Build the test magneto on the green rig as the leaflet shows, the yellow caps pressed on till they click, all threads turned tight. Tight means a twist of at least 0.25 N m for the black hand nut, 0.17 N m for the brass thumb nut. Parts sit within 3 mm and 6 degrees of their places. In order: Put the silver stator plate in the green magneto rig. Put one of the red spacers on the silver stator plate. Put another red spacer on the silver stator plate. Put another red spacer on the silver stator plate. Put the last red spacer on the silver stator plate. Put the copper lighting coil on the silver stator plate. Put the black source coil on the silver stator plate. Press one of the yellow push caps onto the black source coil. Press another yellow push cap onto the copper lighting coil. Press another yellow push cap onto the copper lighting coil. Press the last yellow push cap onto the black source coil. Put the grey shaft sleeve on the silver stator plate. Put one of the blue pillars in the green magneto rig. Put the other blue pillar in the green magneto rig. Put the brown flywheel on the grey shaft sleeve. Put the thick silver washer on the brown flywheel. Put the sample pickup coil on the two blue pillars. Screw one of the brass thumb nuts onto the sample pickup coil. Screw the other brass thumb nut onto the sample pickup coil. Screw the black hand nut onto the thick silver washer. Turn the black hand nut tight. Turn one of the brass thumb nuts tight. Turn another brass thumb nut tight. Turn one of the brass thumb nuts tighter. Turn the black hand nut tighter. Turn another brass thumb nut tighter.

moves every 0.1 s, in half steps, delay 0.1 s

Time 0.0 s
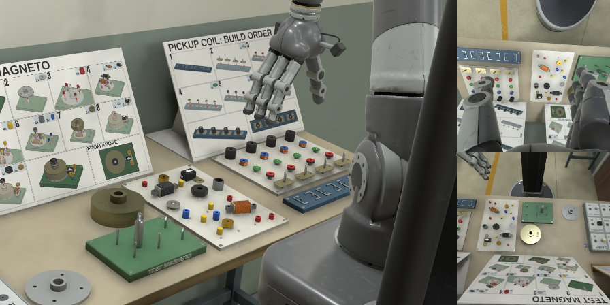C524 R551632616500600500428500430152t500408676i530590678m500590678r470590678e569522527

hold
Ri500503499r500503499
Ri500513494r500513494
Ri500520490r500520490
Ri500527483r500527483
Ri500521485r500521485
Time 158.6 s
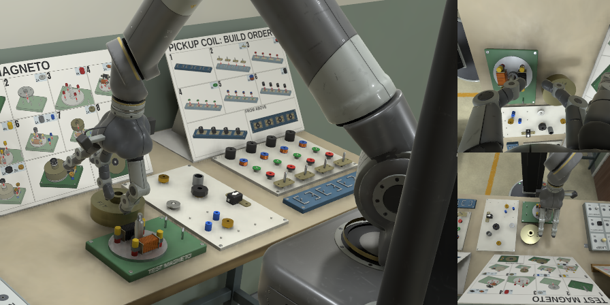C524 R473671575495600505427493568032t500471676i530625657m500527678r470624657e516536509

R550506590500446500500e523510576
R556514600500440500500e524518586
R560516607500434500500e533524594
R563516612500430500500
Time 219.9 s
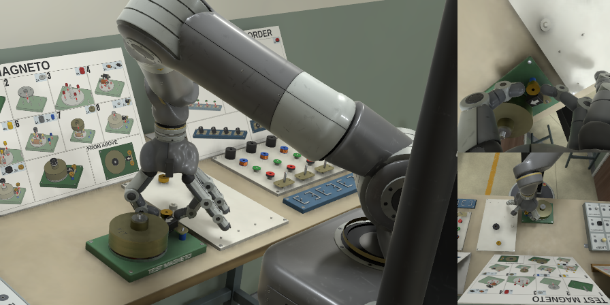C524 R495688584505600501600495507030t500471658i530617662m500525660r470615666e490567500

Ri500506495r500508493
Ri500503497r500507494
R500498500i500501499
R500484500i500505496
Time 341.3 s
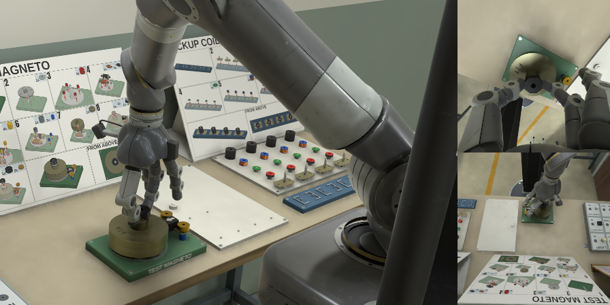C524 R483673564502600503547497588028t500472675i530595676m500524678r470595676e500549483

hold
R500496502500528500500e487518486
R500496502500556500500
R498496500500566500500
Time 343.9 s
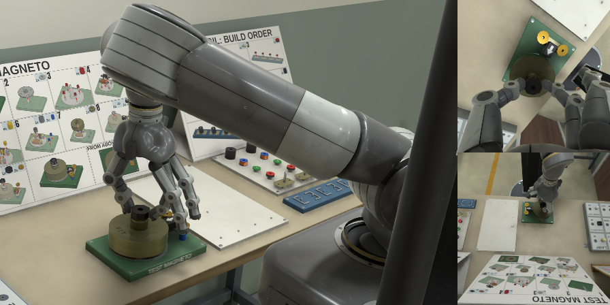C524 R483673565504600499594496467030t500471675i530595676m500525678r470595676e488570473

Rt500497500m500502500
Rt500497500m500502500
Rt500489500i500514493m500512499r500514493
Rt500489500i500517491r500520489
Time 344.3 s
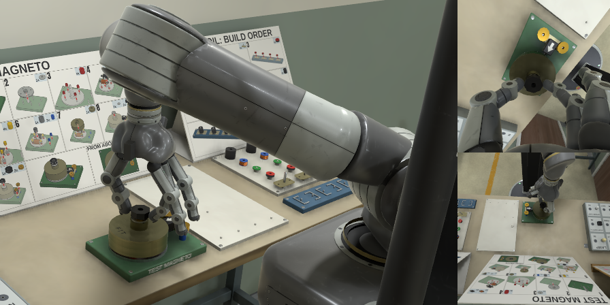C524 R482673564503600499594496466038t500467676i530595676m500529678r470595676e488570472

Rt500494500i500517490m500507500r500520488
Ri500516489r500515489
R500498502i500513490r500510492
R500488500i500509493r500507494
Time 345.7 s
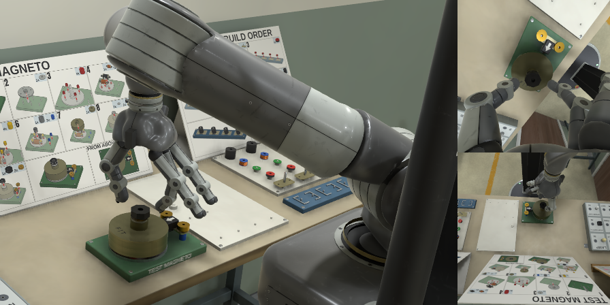C524 R483667564504600499594496466055t500460676i530624657m500538678r470625657e490567472

hold
R503488505498494501500t500508500m500491500
R505480512493486502500t500512500m500488500
R513488524487474503500t500511500m500489500
R518506535481460502500t500507499i500498502m500490497r500498502
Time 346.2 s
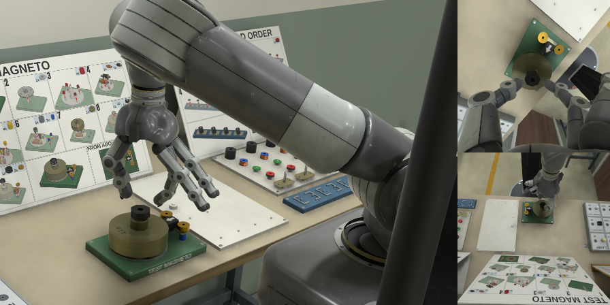C524 R484665567503600494597496477036t500469676i530624657m500528678r470625657e491562479

R522516545473448500500t500502500i500501500m500498500r500501500e509484613
R525518551469442499500t500505499i500499501m500492498r500499501e510498626
R526520554468438494500t500501500i500501499m500502501r500500499
R526522552469438490500t500504499i500499501m500494498r500499501
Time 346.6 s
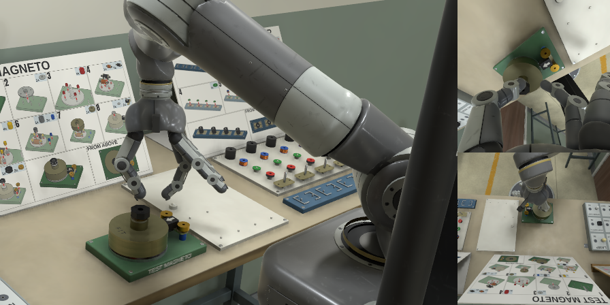C524 R489669577512596475597494522025t500473675i530622659m500522677r470622659e493561505

R522520545474446489500t500499501i500503497m500504501r500504496
R516520537480456491500
R511524523489470493500r500503497
R505528512495486497500i500503497r500504496
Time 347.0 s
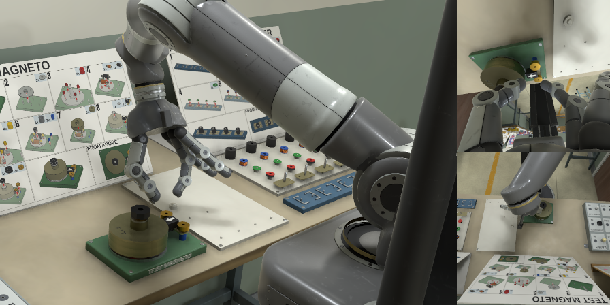C524 R494674585529590467584493554029t500472676i530622659m500525678r470622659e494569521

R501518502498496500500r500503497
R502508500
hold
Rr500503497
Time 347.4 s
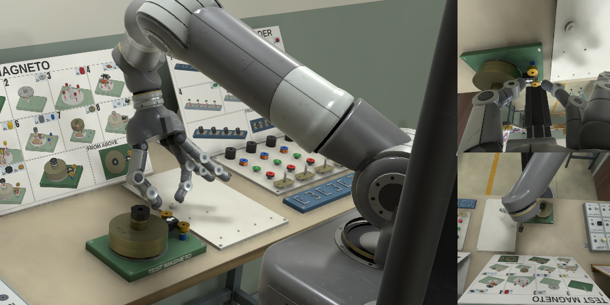C524 R494676585530590467583494556030t500472676i530622659m500525678r470621660e494571522

hold
R500510500
R500522500500498498500r500503497
R500532500
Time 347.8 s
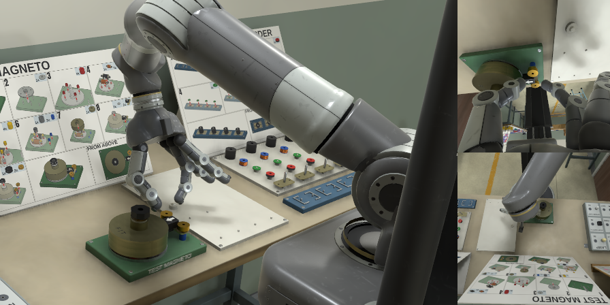C524 R494678585530589467582493556030t500472676i530622659m500525678r470620661e493572522

R498532500
R500528500r500503497
R500520500
R500510500r500503497
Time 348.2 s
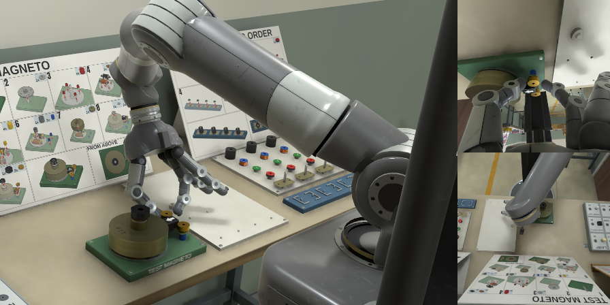C524 R494684586531589467582493556029t500473676i530622659m500525678r470619662e492576523

Rr500503497
Rr500507494
hold
Rt500503500i500503498m500497500
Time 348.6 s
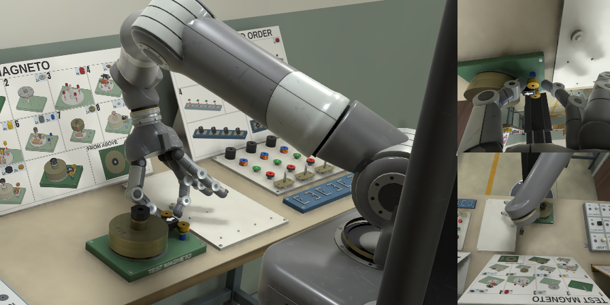C524 R494685586530589467582493556029t500473676i530622659m500525678r470622659e492576523

Rt500505500m500496500
Rm500496500
Rt500505500m500496500
Rt500499500m500496500
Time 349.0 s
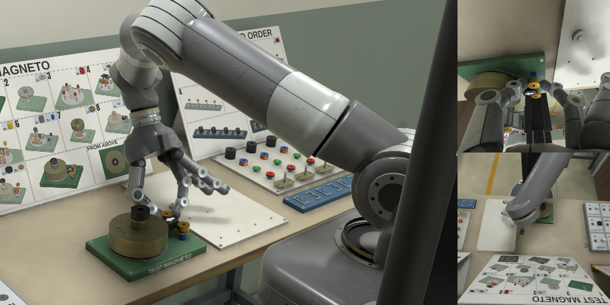C524 R494685585530589467582493557021t500477676i530624657m500521678r470625657e492576523

Rt500503499m500495499r500499500
Rt500514495i500495504m500480492r500497503
Rt500524490i500493506m500467484r500493506
Rt500527487i500492506m500463479r500493506
R500500500500502500500t500527487i500492506m500462479r500490508
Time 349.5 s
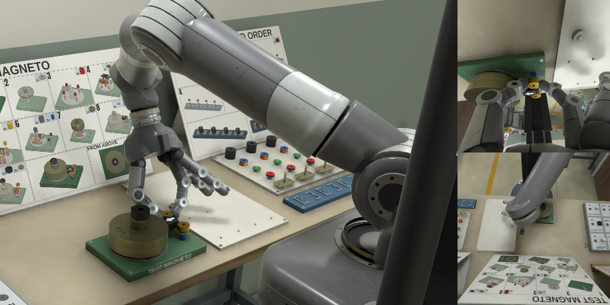C524 R494685585530589467582493557017t500479675i530619661m500519677r470620661e492576523

R502500500502504500500i500492506r500493505
R502498500502510500500t500526488i500492505r500495503
R502498500500516500500i500492505r500498501
R501500502500524500500i500492505r500501499
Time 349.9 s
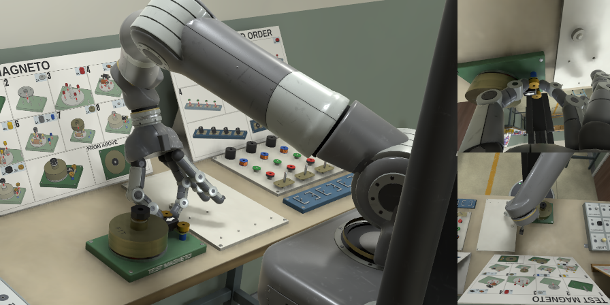C524 R494685585528590466585492552016t500479675i530609668m500519677r470606672e492576524

R503498503500530500500i500492505e502510511
R503498503500538500500i500492504r500504497
R503500503500544500500i500492504
R506498501500548502500
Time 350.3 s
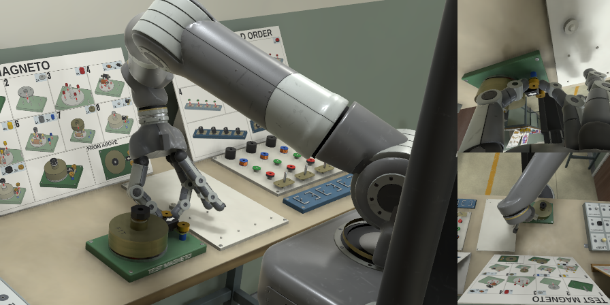C524 R494685585520590460595492530016t500479675i530600674m500519677r470602674e493578526

R506498501500552500500
R504500501500552500500
R504500501500548500500
R504500499500532500500
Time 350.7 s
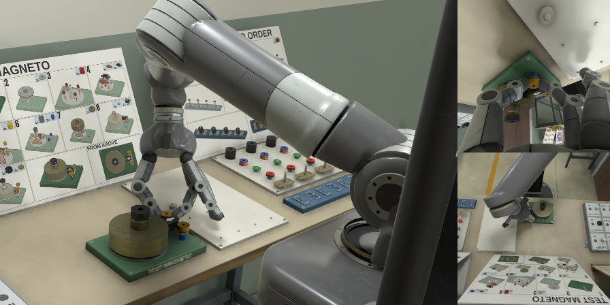C524 R494685586504590456600493494017t500478676i530596676m500519677r470602674e494577528

hold
R501500496500504500500
hold
Rt500523490i500499500m500469485r500506497
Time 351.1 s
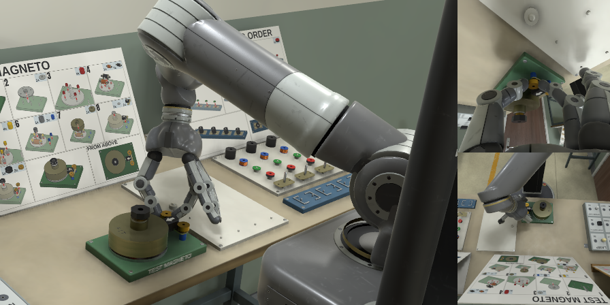C524 R494685586500590456598493484017t500478676i530596676m500518677r470602674e494577529

Rt500509497m500488496r500502499
Rt500499500i500501500m500501500r500499501
Rt500498500i500501500m500502500
Rt500497500m500503500
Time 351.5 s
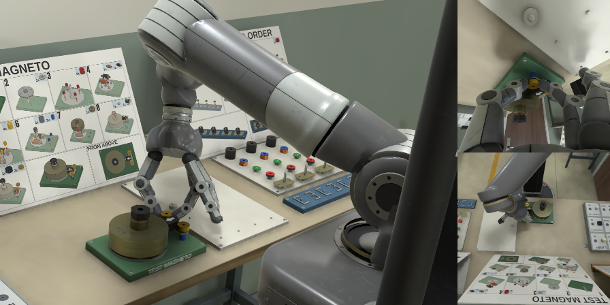C524 R495685586499590456598493484021t500476676i530596676m500520678r470603673e494577528

Rt500497500m500503500
Ri500505497r500504498
Ri500507497r500505497
Ri500515491m500501500r500511493
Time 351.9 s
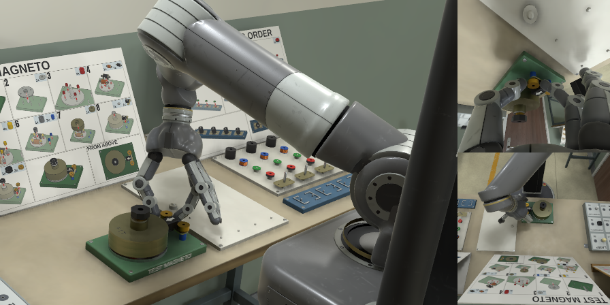C524 R495685586499590456598493484027t500473676i530598674m500523678r470605672e494577528

R500486500i500516490m500502500r500510493
R500468500i500516489r500514489
R500450500i500512491
R502438499502500500500i500509493r500509493
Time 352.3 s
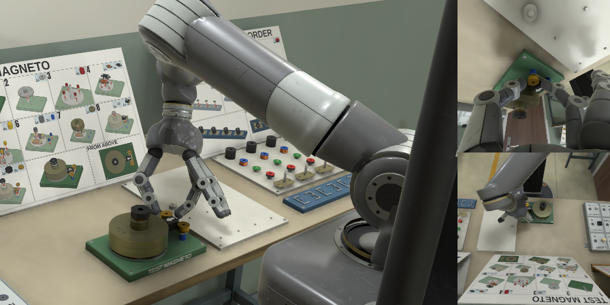C524 R495680586499590456598493484029t500473676i530617663m500525678r470615665e495573527

R503420503508500500500r500509492e508450467
R509406506516498500500r500505496e508442450
R516414510529498499500i500501499r500504496
R523432516540498497500r500502498
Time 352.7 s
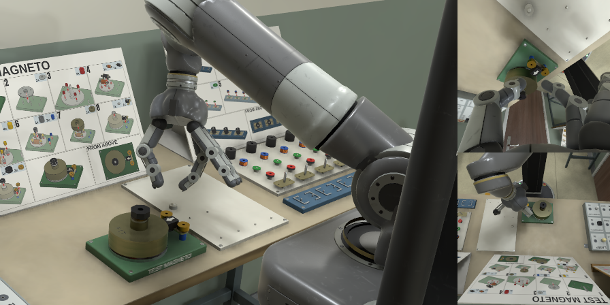C524 R496662587499594466599495484029t500473676i530624658m500525678r470623658e497561516

R523454516542498498500
R519472515537498499500
R516484512527498498500
R510490509519500498500
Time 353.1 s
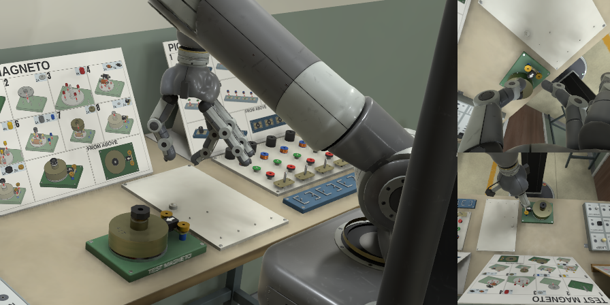C524 R501653591500600493599499484029t500473676i530624657m500525678r470625657e496555500

R505494503511500498500
R502498500504500499500
hold
hold
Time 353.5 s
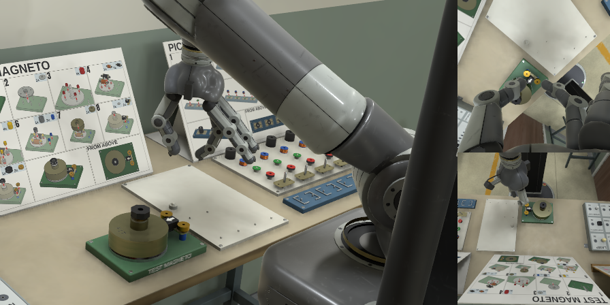C524 R502652592500600500599500484029t500473676i530624657m500525678r470625657e496555497

hold
hold
hold
hold
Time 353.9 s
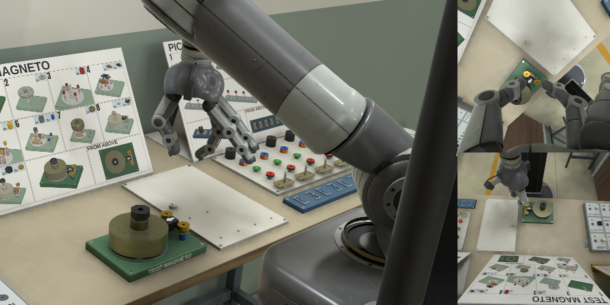C524 R502652592500600500599500484029t500473676i530624657m500525678r470625657e496555497

hold
hold
hold
hold
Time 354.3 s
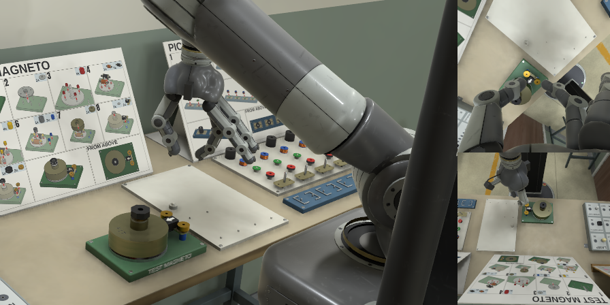C524 R502652592500600500599500484029t500473676i530624657m500525678r470625657e496555497

done
